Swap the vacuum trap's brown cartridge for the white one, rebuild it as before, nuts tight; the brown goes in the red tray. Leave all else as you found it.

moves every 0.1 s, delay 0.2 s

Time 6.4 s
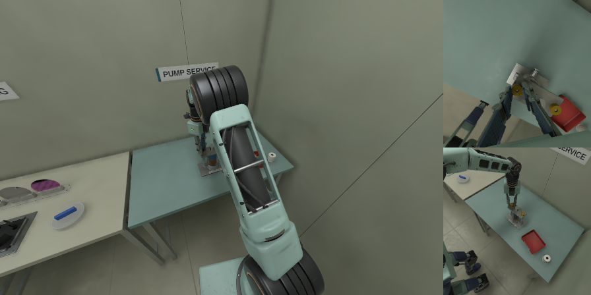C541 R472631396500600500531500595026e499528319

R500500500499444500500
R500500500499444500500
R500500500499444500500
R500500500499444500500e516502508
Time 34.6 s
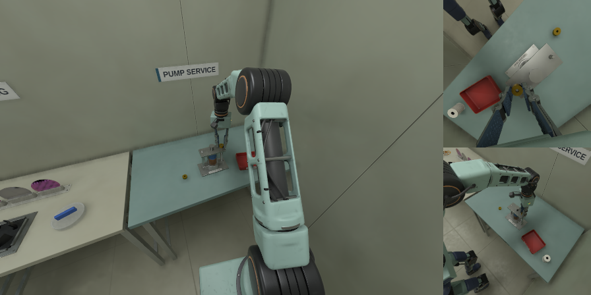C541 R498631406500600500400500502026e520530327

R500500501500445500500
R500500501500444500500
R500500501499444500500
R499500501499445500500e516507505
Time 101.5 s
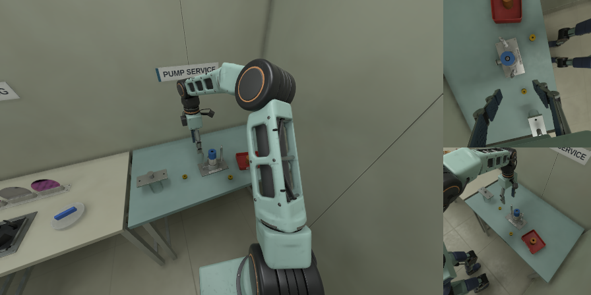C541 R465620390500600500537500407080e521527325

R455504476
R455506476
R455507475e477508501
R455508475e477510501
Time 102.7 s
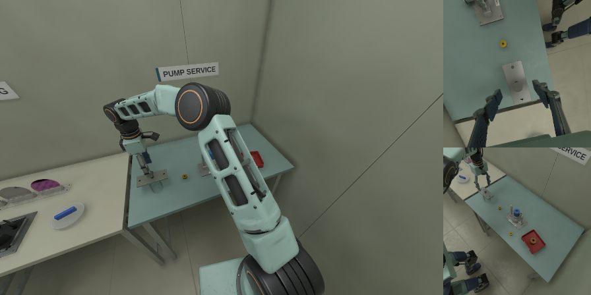C541 R414629361500600500537500407080e490536323

R501503500
hold
R500500500
hold
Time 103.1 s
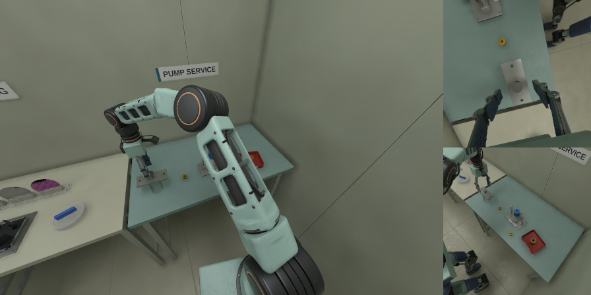C541 R414632361500600500537500407080e489538323

hold
R499507500
R499515500
R499522500
R500525500
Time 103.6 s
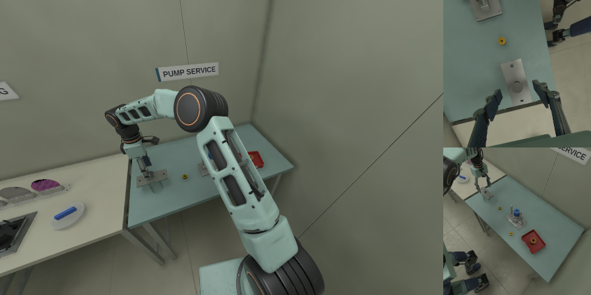C541 R413634361500600500537500407080e489538324

R500522500
R501515500
R501507500
R500502500
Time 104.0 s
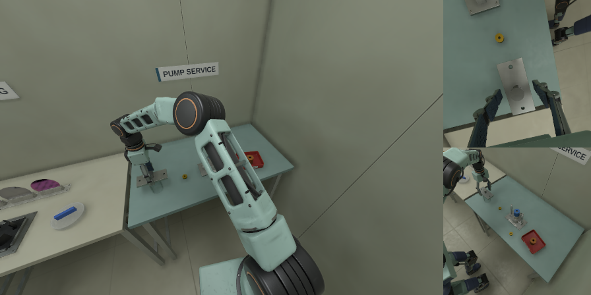C541 R413643361500600500537500407080e488542325

hold
R500500500500500500460
R500500500500500500460
R500500500500500500460
R500500500500500500460
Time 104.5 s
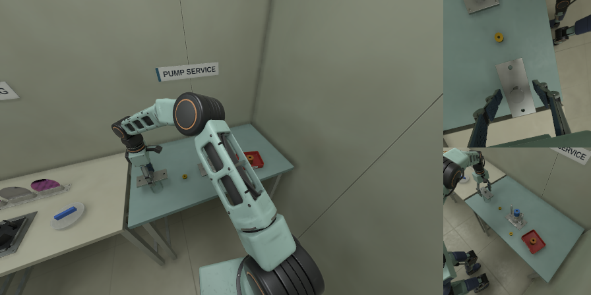C541 R413645361500600500537500407078e487542326

R500500500500500500460
R500500500500500500490
R500500500500500500490
R500500500500500500490
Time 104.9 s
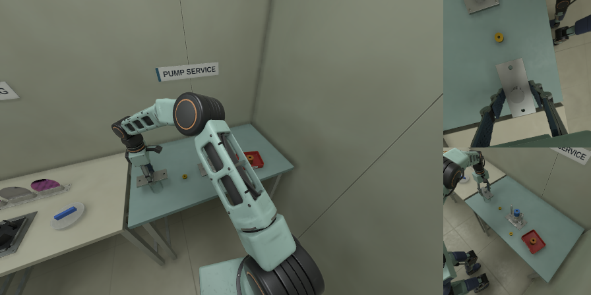C541 R413645361500600500537500407061e487542326

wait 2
R500490500
R502478501
R509464505
R518456509
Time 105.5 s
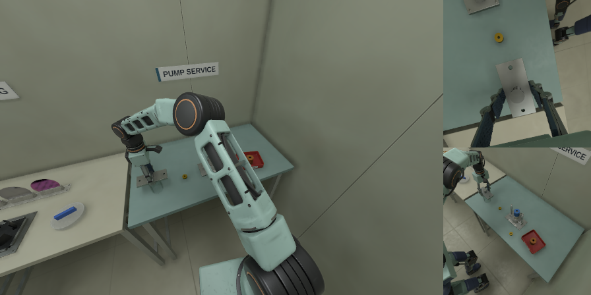C541 R414644361500600500537500407061e488542325

R526456514
R532460518
R536464520
R538467521
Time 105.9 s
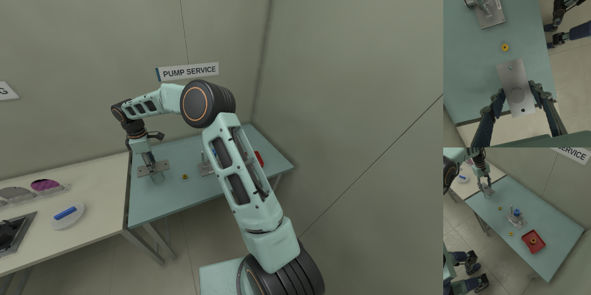C541 R420628365500600500537500407061e494534323

R540471521e526488499
R541473522
R542475523
R543476523
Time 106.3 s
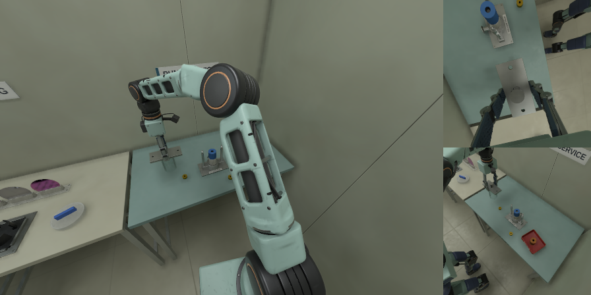C541 R437614374500600500537500407061e506528322

R543479523
R545481524
R545485524
R545488525
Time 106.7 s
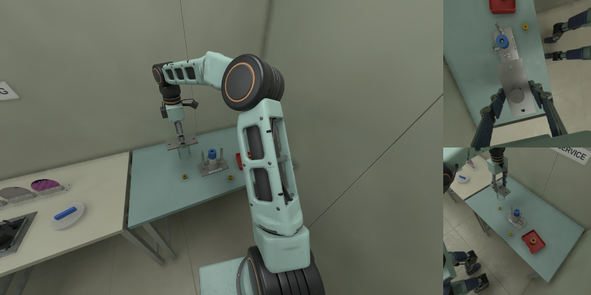C541 R455604384500600500537500407061e516525321

R544494524
R542501522
R534510518
R522515512
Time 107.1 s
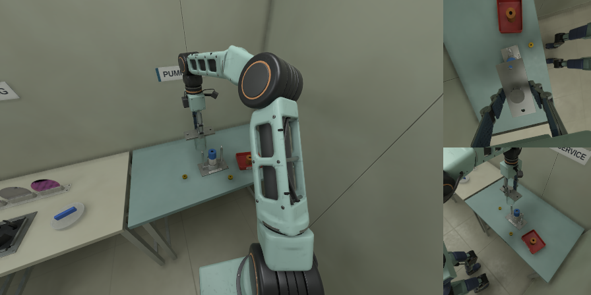C541 R474600395500600500537500407061e523525322

R512518506
R504517502
R501510500
hold
